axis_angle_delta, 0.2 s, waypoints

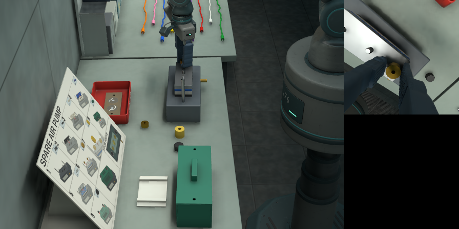R 463 -223 131, 0 0 -100, 6 -100 0, 29. Camera 965 1348 1146, -22 -77 -60, -95 30 -2

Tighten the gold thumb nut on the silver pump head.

position: 0.6 0.2 0.0; rotation: 0.00 0.00 1.00 25.2
